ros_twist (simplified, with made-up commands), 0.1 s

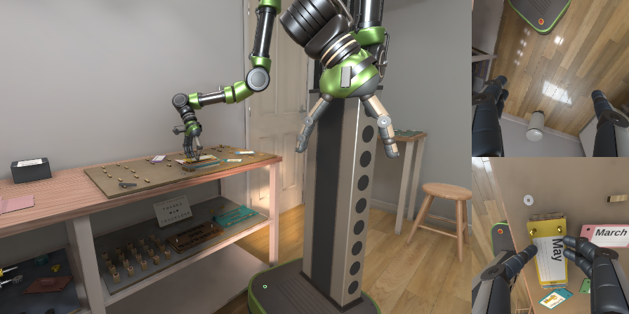R 404 -320 73, 0 0 -100, 25 -97 0, 39, tips 0 -29 146, 12 27 147, -12 27 147. L 321 391 213, 0 0 -100, -58 82 0, 126, tips 0 75 145, 12 -74 147, -12 -74 147. Base. Camera 676 690 295, -42 -88 -22, -90 43 -3

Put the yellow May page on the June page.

right_twist: {linear: {x: 0.004, y: -0.002, z: -0.017}, angular: {x: 0.00, y: 0.00, z: 0.00}}
right_gripper: {position: 0.025}
right_thumb: {thumb_x: 0.000, thumb_y: 0.000, thumb_z: 0.000}
right_index: {index_x: 0.000, index_y: 0.000, index_z: 0.000}
right_middle: {middle_x: 0.000, middle_y: 0.000, middle_z: 0.000}
left_twist: {linear: {x: 0.000, y: 0.000, z: 0.000}, angular: {x: 0.00, y: 0.00, z: 0.00}}
left_gripper: {position: 0.126}
left_thumb: {thumb_x: 0.000, thumb_y: 0.000, thumb_z: 0.000}
left_index: {index_x: 0.000, index_y: 0.000, index_z: 0.000}
left_middle: {middle_x: 0.000, middle_y: 0.000, middle_z: 0.000}
cmd_vel: {linear: {x: 0.000, y: 0.000}, angular: {z: 0.00}}
